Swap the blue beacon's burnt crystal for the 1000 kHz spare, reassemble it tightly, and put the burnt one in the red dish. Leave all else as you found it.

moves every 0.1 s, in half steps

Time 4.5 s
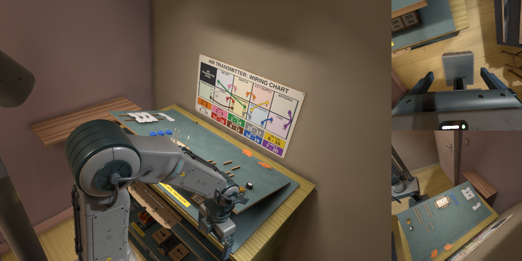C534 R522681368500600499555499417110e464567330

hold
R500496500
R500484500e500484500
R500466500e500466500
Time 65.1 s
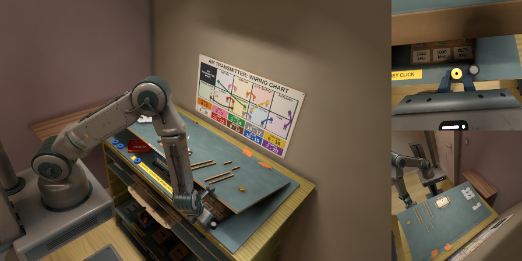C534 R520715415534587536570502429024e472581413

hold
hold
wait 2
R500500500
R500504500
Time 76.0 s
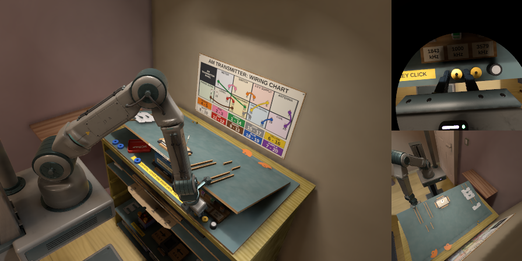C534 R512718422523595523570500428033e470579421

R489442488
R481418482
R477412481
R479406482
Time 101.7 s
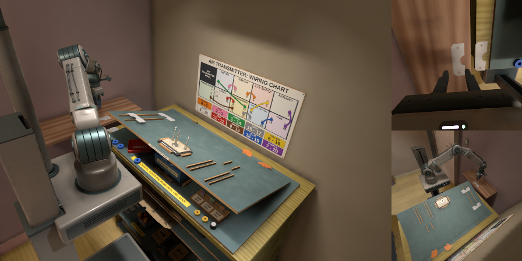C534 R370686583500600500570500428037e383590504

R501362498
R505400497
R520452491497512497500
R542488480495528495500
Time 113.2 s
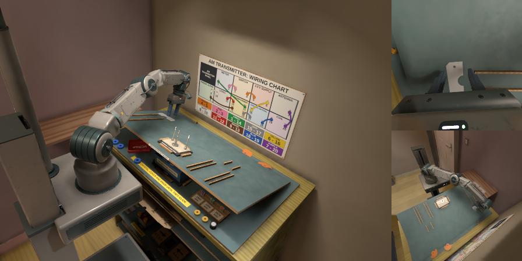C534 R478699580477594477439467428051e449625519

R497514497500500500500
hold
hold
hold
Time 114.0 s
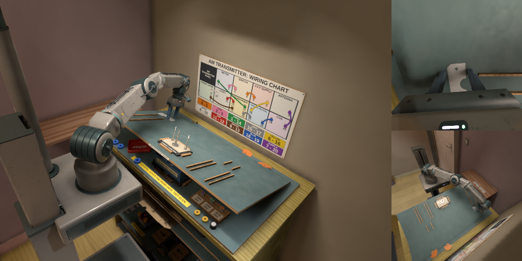C534 R477703581476594477438467429051e449627519

hold
hold
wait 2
R500500500
R500502500
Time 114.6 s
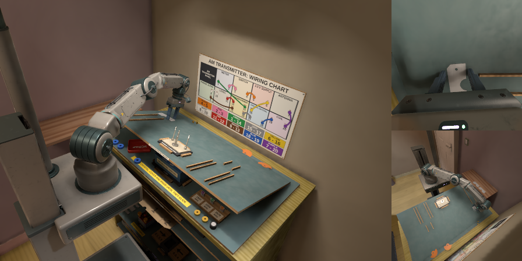C534 R477704581476594477438467429051e448627519

R500504498
R500504498
R500504498
R500504498
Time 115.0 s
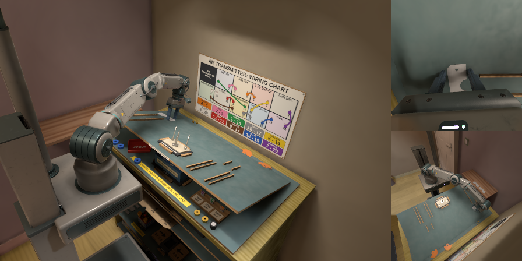C534 R477705580476594477438467429051e448627519

R498504499
R500500500
hold
hold
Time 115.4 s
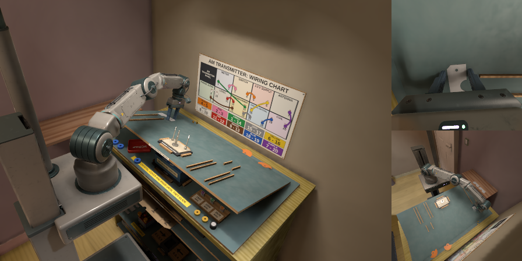C534 R477705580476594477438467429051e448628519

hold
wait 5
R500498500500500500487
hold
hold
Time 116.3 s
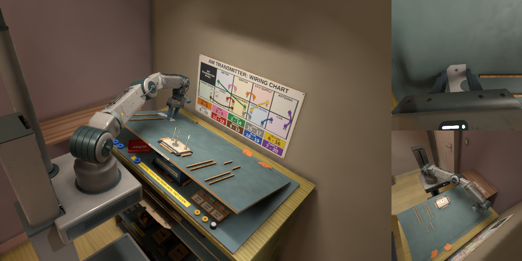C534 R476705580477594477438467429043e448628519

R500500500
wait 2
R502492500
R505484503
R508472506
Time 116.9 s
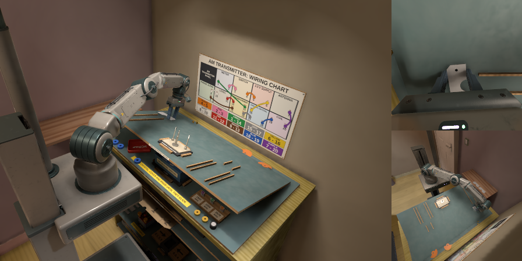C534 R477703581477595477438467429043e449627519

R506468507
R489462507502494500500
R466458506503488497500
R432454508505476495500
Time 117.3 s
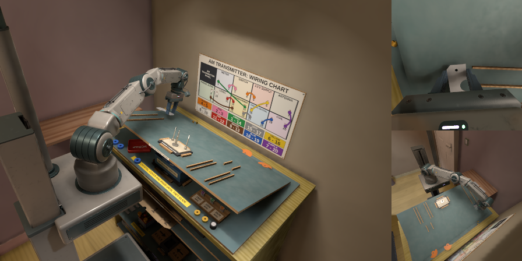C534 R473695582479595478442469425043e447623519

R406454510505466495500
R380452514507456494500
R362450516509448494500
R340448517513440495500
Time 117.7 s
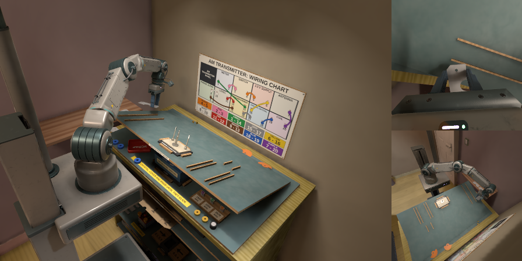C534 R448685586490597478469476408043e427607519

R328450520513436495500
R320450520514434497500
R318452520514432499500
R316454521515432503500
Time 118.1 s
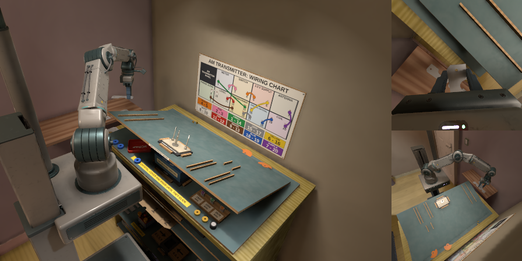C534 R411675590501599486515486402043e405596514

R322456521515436503500
R332460521515440505500
R346466518514444505500
R365470513510450506500
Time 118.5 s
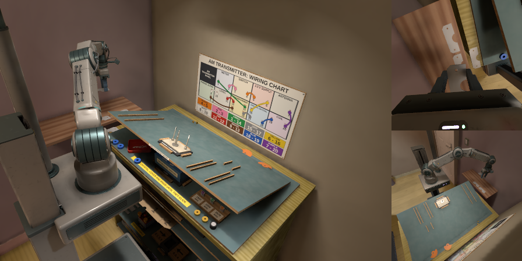C534 R377667595502600496554496416043e391596510

R390476512507460504500
R422484508505472505500
R450496506503482503500
R476528504502490501500
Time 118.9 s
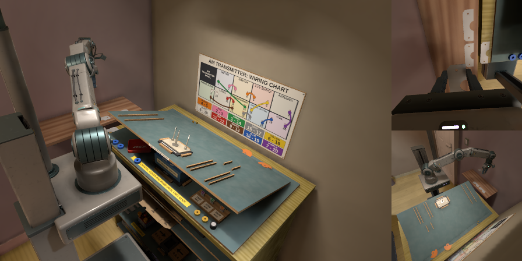C534 R362665596500600500569500428043e385601511

R492570502
R500620500e483530506
R500652500e482552512
R500660502e486566518
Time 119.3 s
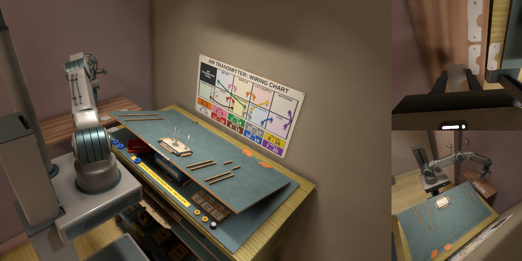C534 R362686596501600500570500428043e382608513

R500644502
R502608500
R502574500
R500536500
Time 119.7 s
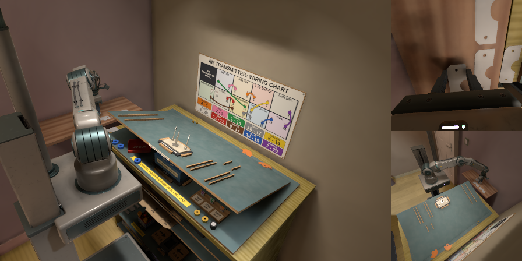C534 R362711596501600500570500428043e381620516

R500514500
hold
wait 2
R502502500
R500506500
